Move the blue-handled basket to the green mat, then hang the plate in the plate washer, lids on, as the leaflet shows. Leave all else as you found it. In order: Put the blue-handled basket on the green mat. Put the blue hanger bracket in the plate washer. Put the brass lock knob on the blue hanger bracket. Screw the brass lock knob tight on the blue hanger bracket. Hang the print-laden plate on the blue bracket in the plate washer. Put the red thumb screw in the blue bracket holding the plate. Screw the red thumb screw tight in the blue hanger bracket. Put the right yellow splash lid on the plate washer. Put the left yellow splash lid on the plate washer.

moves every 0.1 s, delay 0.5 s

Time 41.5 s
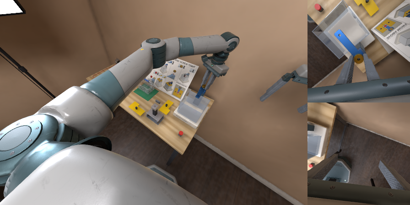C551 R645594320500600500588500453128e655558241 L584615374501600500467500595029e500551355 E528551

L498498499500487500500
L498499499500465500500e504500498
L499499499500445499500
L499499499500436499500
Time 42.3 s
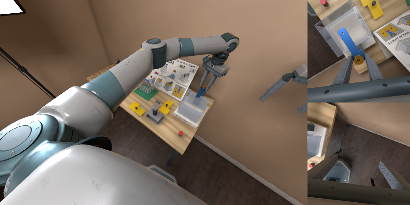C551 R645593320500600500588500453128e656558241 L584616374499600500446500584039e501551355 E528551

L498499500500432500500e504501498
L498499499500432500500
L499498499500432500500
L498498499500432500500e505502498
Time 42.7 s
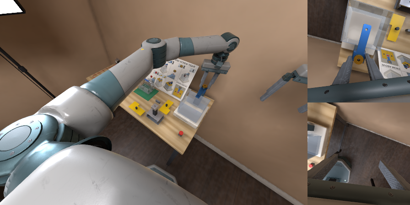C551 R645593320500600500588500453128e656558241 L584616374500600500402500518039e500551355 E528551

L499499499500433500500
Re499500503 L498499499500433500500e504500498
L498500499500432500500
L498499500500432500500
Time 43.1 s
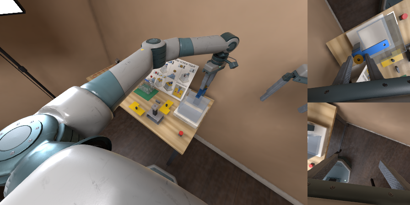C551 R645593320500600500588500453128e656558241 L584616374500600500415500447039e500551355 E528551

L499498500500432500500
L499498499500432500500e504500498
L498499499500432500500
L498499499500432500500
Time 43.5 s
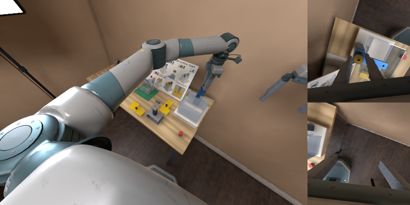C551 R645594320500600500588500453128e656558241 L584616374500600500492500400039e500552355 E528551

L498498499500433500500
L499498499500433500500e505502497
L498499499500432500500
L498499499500432500500
